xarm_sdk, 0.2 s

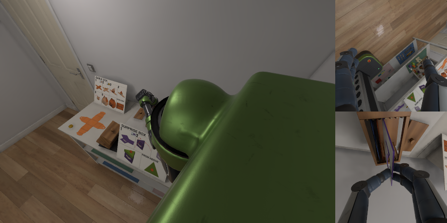R 505 -755 1070, 35 -44 -83, 89 42 16, 0, tips 0 -6 143, 12 6 145, -12 6 145. L 370 591 1026, 38 -33 -86, 70 -51 50, 126, tips 0 75 145, 12 -74 147, -12 -74 147. Base. Head -67 46. Camera 65 -74 1816, 28 -64 -72, -92 -40 0
right.set_servo_cartesian([505.1, -755.4, 1070.3, 169.3, 32.5, 109.5])
right.set_gripper_position(0)
right.move_thumb(0.0, -6.3, 143.3)
right.move_index(11.5, 6.0, 145.3)
right.move_middle(-11.5, 6.0, 145.4)
left.set_servo_cartesian([369.8, 591.4, 1025.8, 149.8, 2.1, 52.4])
left.set_gripper_position(850)
left.move_thumb(0.0, 75.1, 145.5)
left.move_index(11.5, -74.1, 146.5)
left.move_middle(-11.5, -74.1, 146.5)
base.move(0.0, 0.0, 0.0)
head.move(-66.6, 45.9)

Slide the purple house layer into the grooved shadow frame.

right.set_servo_cartesian([505.3, -755.8, 1050.6, 169.3, 32.5, 109.4])
right.move_thumb(0.0, 20.7, 126.3)
right.move_index(11.5, -17.5, 131.5)
right.move_middle(-11.5, -17.9, 131.4)
left.set_servo_cartesian([370.1, 591.4, 1025.8, 149.7, 2.2, 52.4])
left.move_thumb(0.0, 75.2, 145.4)
base.move(0.1, 0.1, 0.0)
